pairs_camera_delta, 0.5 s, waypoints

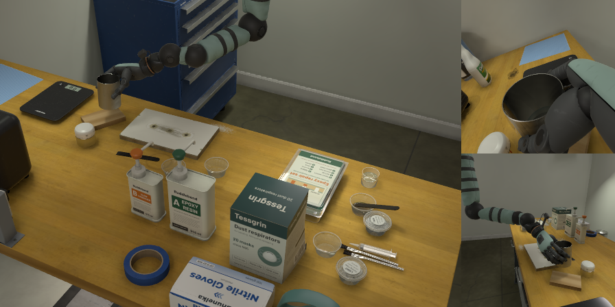R -397 -203 1830, -58 80 -12, -70 -42 57, 62, tips 15 10 124, 24 86 126, 5 89 125, -15 89 122, -35 81 109. Base. Camera 1093, 1 -79 -61

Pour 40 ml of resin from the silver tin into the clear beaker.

position x=+1 y=+0 z=+0 grip=-15 thumb thumb_x=+3 thumb_y=+43 thumb_z=-12 index index_x=-1 index_y=-17 index_z=-1 middle middle_x=+0 middle_y=-22 middle_z=-3 ring ring_x=+0 ring_y=-6 ring_z=+0 little little_x=+1 little_y=+0 little_z=+0 | base forward=+3 left=-16 turn_left=+0.0
